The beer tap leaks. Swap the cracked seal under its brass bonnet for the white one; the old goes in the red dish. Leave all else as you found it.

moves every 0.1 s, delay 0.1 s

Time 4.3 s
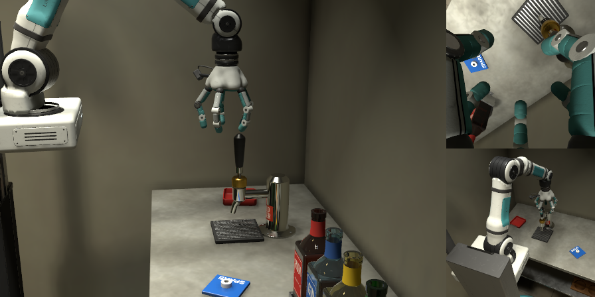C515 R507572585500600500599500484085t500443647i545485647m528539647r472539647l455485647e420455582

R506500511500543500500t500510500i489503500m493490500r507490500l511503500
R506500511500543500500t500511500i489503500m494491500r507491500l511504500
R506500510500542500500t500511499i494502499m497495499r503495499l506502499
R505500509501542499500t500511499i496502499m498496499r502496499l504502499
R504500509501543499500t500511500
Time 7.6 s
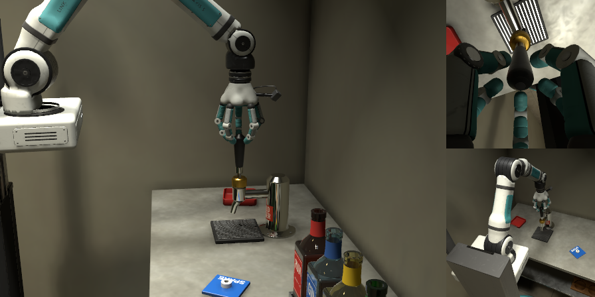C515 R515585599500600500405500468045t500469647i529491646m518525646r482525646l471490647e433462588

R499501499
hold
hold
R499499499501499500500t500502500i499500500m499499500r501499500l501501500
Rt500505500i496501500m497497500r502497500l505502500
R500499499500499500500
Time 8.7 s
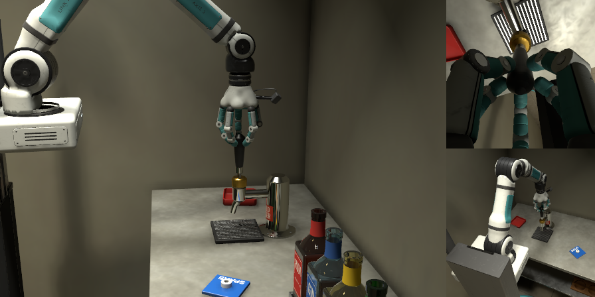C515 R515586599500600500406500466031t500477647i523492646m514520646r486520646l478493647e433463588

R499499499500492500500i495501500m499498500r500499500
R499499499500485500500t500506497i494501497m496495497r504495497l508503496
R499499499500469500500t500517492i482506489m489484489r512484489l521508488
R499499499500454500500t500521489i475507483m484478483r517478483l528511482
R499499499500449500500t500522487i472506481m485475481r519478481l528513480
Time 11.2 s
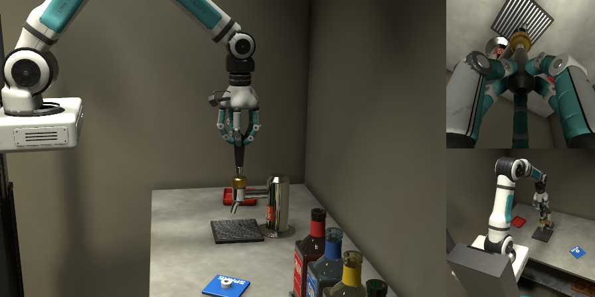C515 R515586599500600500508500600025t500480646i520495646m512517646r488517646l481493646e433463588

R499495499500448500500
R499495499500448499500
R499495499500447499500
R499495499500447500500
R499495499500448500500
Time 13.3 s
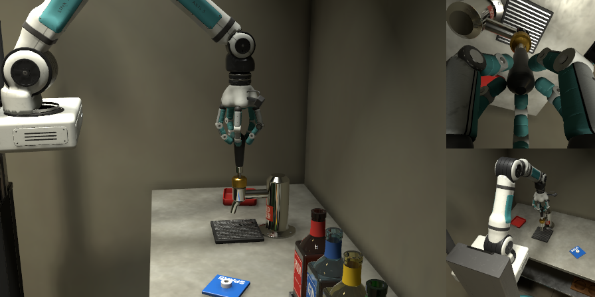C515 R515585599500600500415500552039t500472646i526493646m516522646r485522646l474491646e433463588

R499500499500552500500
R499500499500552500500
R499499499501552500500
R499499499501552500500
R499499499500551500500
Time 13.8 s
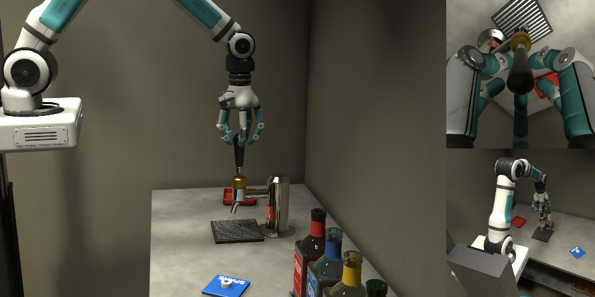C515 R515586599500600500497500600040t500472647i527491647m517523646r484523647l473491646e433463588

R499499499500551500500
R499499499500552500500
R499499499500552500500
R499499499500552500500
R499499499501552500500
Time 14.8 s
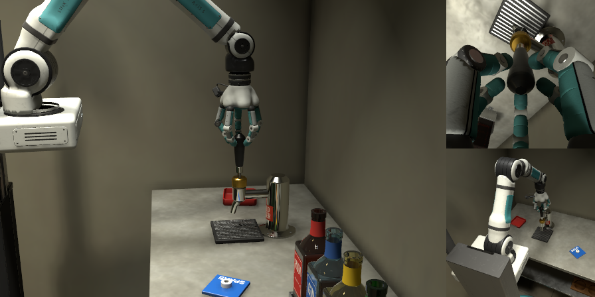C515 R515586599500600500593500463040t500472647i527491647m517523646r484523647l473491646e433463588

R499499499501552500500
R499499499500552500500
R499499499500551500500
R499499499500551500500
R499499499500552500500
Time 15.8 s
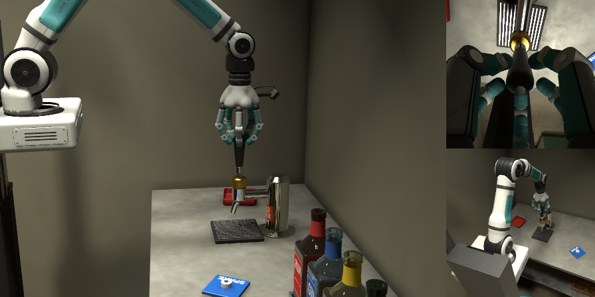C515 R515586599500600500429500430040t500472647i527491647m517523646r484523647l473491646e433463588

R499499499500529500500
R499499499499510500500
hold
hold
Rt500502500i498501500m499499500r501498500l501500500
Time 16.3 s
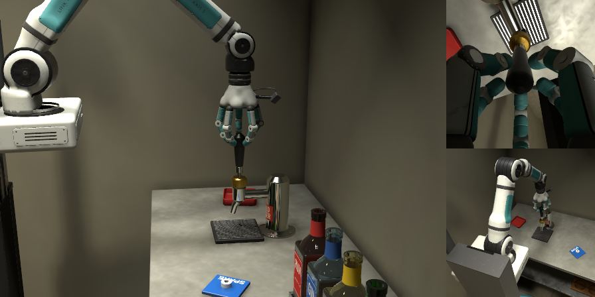C515 R515586599500600500405500469040t500472647i527491647m517523646r484523647l473491646e433463588

R500499500501498499500t500505500i495502500m497497500r503496500l504501500
Rt500505500r503496500
R499499499500499500500t500505500i495502500m497496500r503496500l504502500
R499499499500498500500t500505500i495502500m497496500r503495500l504502500
R499499499500497500500t500501500i495502500m497496500r503495500l504501500
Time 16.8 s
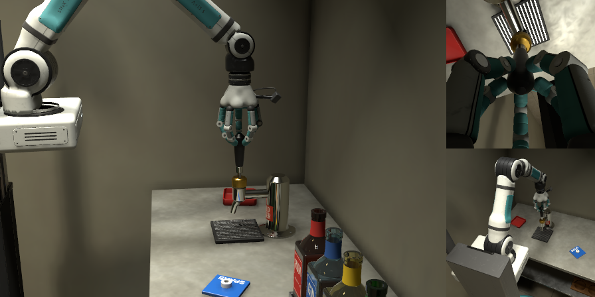C515 R515586599500600500406500467030t500478647i522493647m514519646r486519647l477493646e433463588

R499499499500491500500i499500499m501500500r500499499l504501500
R499500499500483500500t500507496i491502495m496494496r506493495l507502496
R499500499500468500500t500518491i478507487m488482488r515482487l520507488
R499499499500454500500t500525485i467510476m481473478r521473477l530511478
R499499499500449500500t500526484i465511474m480472476r522471474l532511476
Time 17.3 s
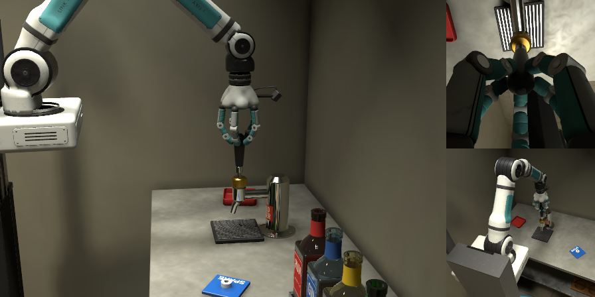C515 R515586599500600500425500434026t500480646i520494646m512517646r487517647l480493646e433463588

R499498499500448500500
R499498499500447500500i466510474
R499498499500447499500
R499498498500448499500
R499498498500448500500
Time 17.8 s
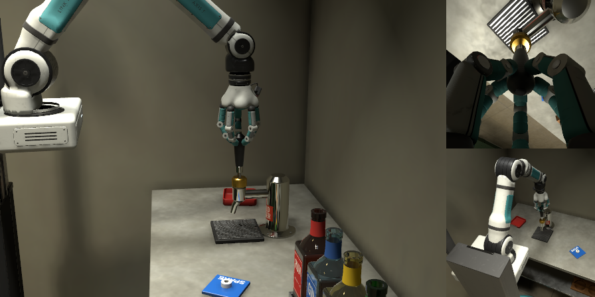C515 R515586599500600500515500401025t500480646i519495646m512517646r487517646l481494646e433463588

R499498499500447500500
R499497499500447500500
R499496498500448500500
R499496498500448500500
R499495499500447499500
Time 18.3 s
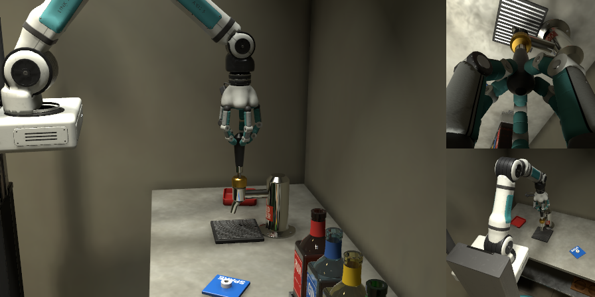C515 R515586599500600500591500460025t500480646i519495646m512517646r488517646l481494646e433463588

R500495499500447499500
R500495499500448500500
R500495499500448500500
R500495499500447499500
R500495499500447499500
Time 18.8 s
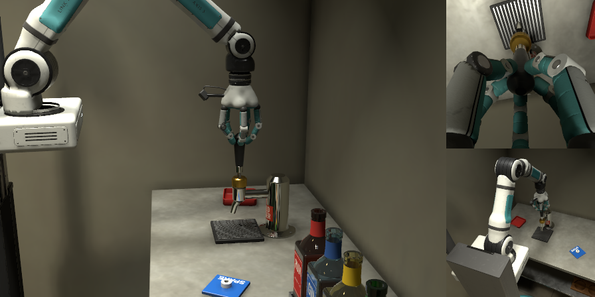C515 R515586599500600500583500556025t500480646i519495646m512517646r488517646l481494646e433463588

R500495499500447500500
R500495499500448500500
R499495499500448499500i466509474m482472476r522472474l531512476
R499495499500447499500
R499495500500447500500
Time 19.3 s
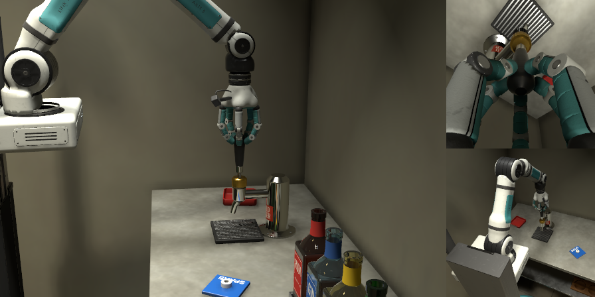C515 R515586599500600500498500600025t500480646i519494646m512517646r488517646l481494646e433463588

R499495500500448500500
R499495499500448500500
R499495499500447500500
R499495499500447500500
R499495499501448499500
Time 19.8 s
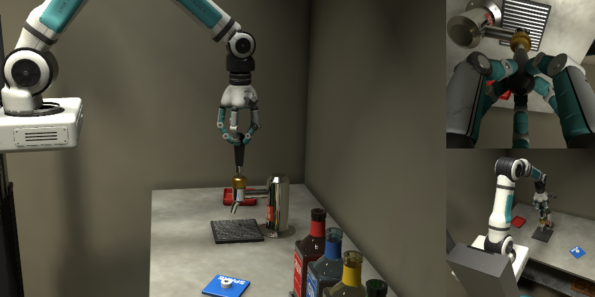C515 R515585599500600500414500551025t500480646i519494646m512517646r488517646l481494646e433463588

R499495499501458499500
R499495499500478500500
hold
hold
R498496499t500521488i471508481m484477482r518476481l526509482
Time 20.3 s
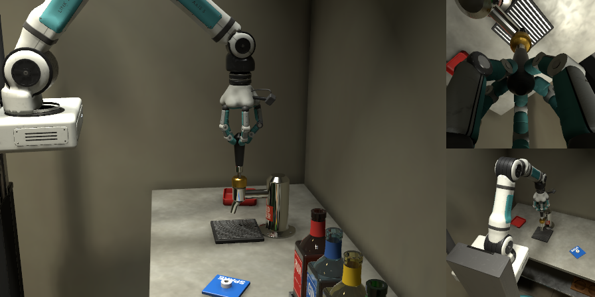C515 R515585599500600500400500505025t500480646i519494646m512517646r488517646l481494646e433463588

R498497499500502500500t500508496i488503494m493490494r508490494l511504494
Rt500499500i500501500m500500501r500500501l500500501
R499498499500502500500i501500500m500501500r499500500l499500500
R499499499500505500500t500500499r500500499
R499500499500510500500t500500499i500500499m500500499r500500499l500500499
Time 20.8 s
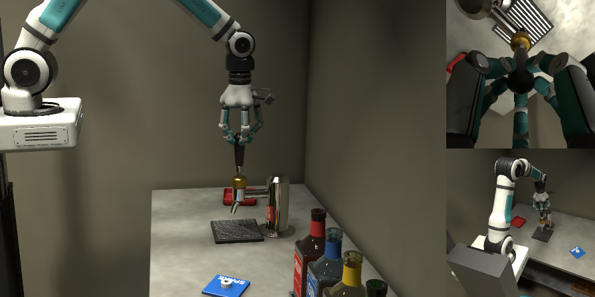C515 R515585599500600500400500508029t500478647i522493647m514519647r487519648l478494647e433463588

R499500499501526500500t500498499i501500499m501502499r499501499l499499499
R498500499501543500500t500495500i506499499m503505499r496504499l495498499
R498499499500551500500t500494500i506498499m503505500r496504499l494497500
R499499499500552500500t500497501i504498500m502503501r498503500l496498501
R499499499500552500500m500500501l499499501
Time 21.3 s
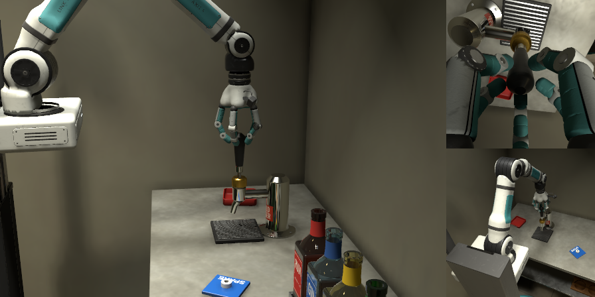C515 R515585599501600500428500569040t500472646i526492646m517523646r484522646l474492646e433463588

R499499499500552501500
R499499499501552501500
R499499499500551500500r500499500
R499499499500551500500
R499499500500552500500
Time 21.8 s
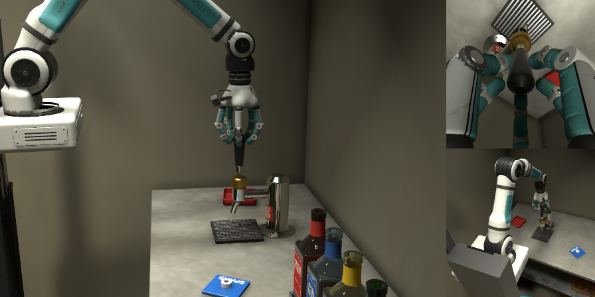C515 R515585599500600500518500598040t500472647i527491646m516522647r483523646l473491646e433463588

R499499499500552500500
R499499499500552500500
R499499499501552500500
R499499499501552500500
R499499499500551500500
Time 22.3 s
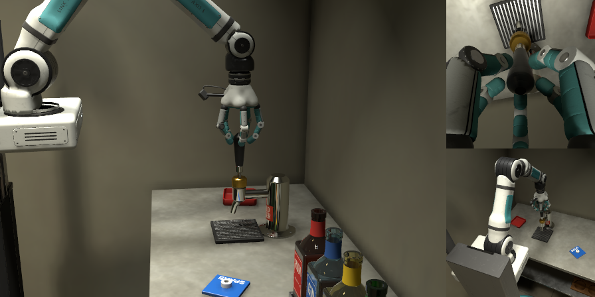C515 R515585599500600500592500538039t500472647i527491646m516522647r483522646l473491646e433463588

R499499499500551500500
R500499499500552500500
R499499499500552500500
R499499499501552500500
R499499499501552500500
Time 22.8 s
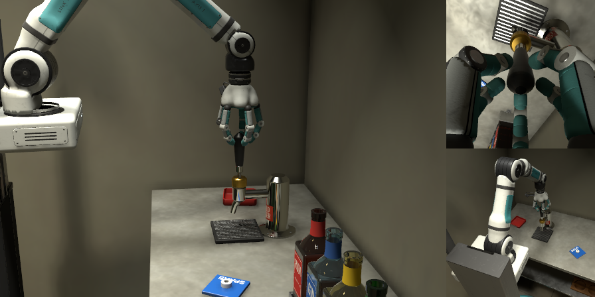C515 R515585599500600500583500444039t500472647i527491646m516522647r483522646l473491646e433463588

R499499499500552500500
R499499499500551500500
R499499499500551500500
R499499499500552500500
R499500499500552500500
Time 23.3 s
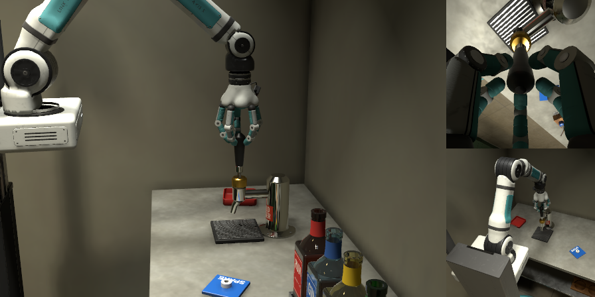C515 R515585599500600500498500400039t500472647i527491646m516522647r483522646l473491646e433463588

R499500499500552500500
R499499499500552500500
R499499499501551500500
R499499499501551500500
R499499499500538500500
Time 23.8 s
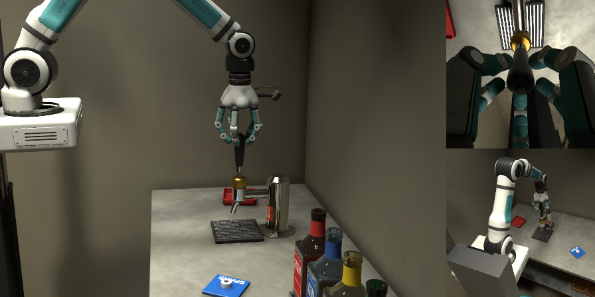C515 R515585599500600501416500446039t500472647i527491646m516522647r483522646l473491646e433463588

R499499499499517500500
hold
hold
Rt500503500i499501500m499498500r501499500l502501500
R500499499501499500500t500506500i496501500m497496500r503497500l504502500
R500499499501498500500t500506500m497496500r503497500l504502500
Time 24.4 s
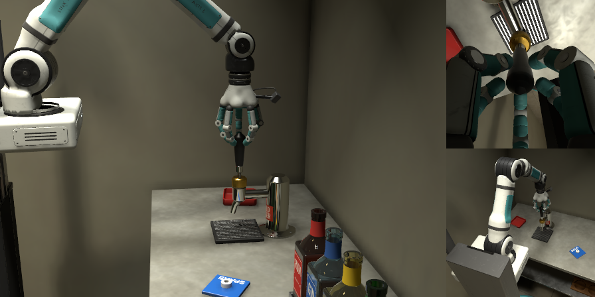C515 R515585599500600500405500469038t500473647i527491646m516522647r484522646l474491646e433463588

R499499499500498499500t500506500i496501500m497496500r503496500l505501500
Rt500502500i496502500m497496500r502496500l505501500
R498499499500497500500t500500499i496502500m500499500r499500500l505501500
R499499499500491500500i496502500r499500500l500500499
R499499499500483500500t500507497i495502497m495493496r504495497l507503496
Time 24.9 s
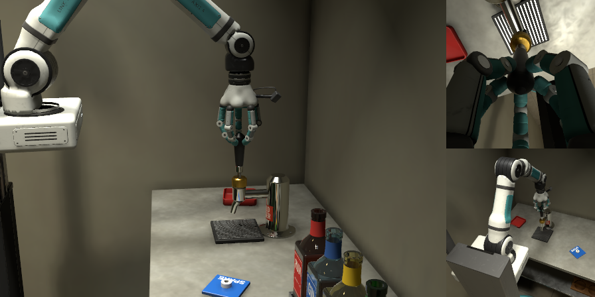C515 R515585599501600500406501465029t500477648i522493647m513518648r486519647l479492647e433463588

R499499499500468500500t500517492i482505489m486482488r513483489l520508488
R499499499500454500500t500525486i471508479m480473478r520474479l532512478
R499499499500448500500t500527483i468509476m479470473r521472475l534513474
R499498499500448500500m479470474r521472476
R499498499500448500500i469508477l533513475
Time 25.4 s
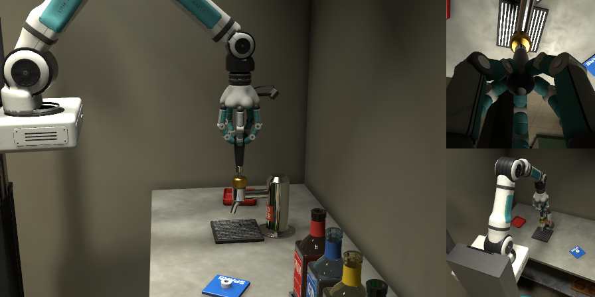C515 R515586599500600500448500414025t500480646i519495645m512517646r487517646l481493646e433463588

R499498499500447499500
R499498499500447499500
R499498499500448500500
R499498498500448500500
R499497498500447499500
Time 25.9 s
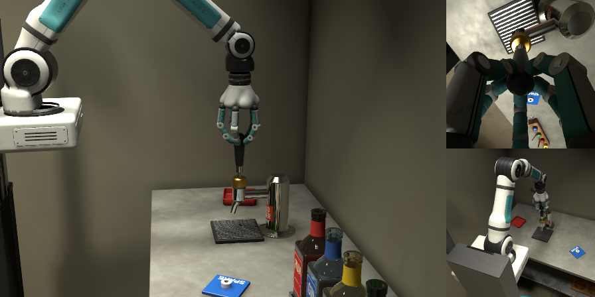C515 R515585599500600500544500410025t500480646i519495645m512517646r487517646l481493646e433463588

R499496499500447499500
R499495499500448500500
R500495499500448500500i468507477l532514475
R500495499500447499500
R499495499500447499500
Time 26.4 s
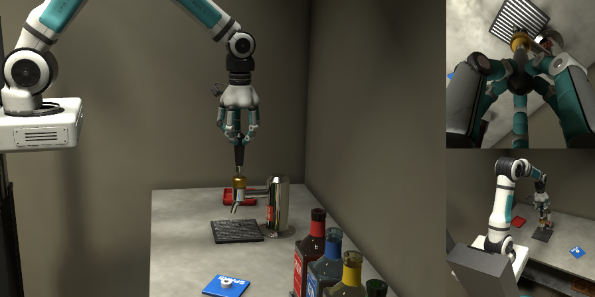C515 R515585599499600500599501489025t500480646i519495645m512517646r487517646l481493646e433463588

R500495499500448499500
R500495499500448500500
R500495499500447500500
R500495499500447499500
R499495499500448499500
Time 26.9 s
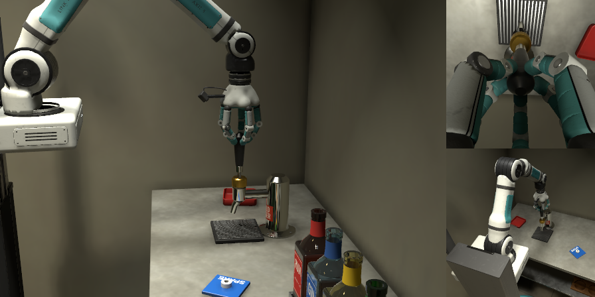C515 R515585599500600500563500578025t500480646i519494645m512516646r488517646l481493646e433463588

R499495499500448500500
R500495499500447500500
R499495499500447500500
R499495500500448499500
R499495500500448500500
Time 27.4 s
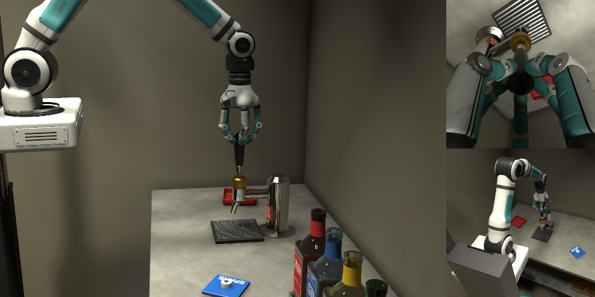C515 R515585599500600500468500595025t500480646i519494645m512517646r488517646l481493646e433463588

R499495499500447500500
R499495499500447500500
R499495499500448500500
R499495499500458500500
R499495499500478500500
